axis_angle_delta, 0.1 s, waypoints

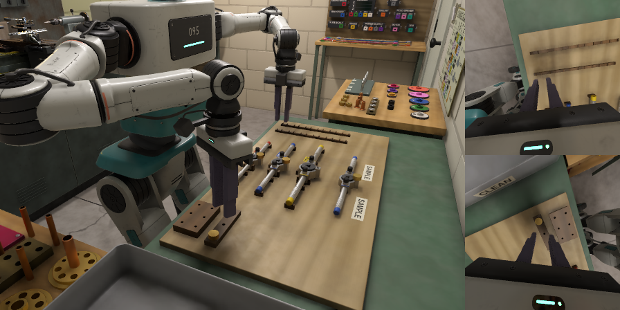R 383 -284 81, 0 0 -100, -86 50 0, 33. L 315 277 77, 0 0 -100, 100 2 0, 21. Base. Camera 656 -789 483, -40 80 -45, 89 45 0

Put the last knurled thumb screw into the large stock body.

right position: -0.4 -3.4 -1.0; rotation: 0.00 0.00 1.00 13.5
left position: 0.0 0.0 0.0; rotation: 0.17 -0.70 0.69 0.3
base: 0.0 0.0 0.0
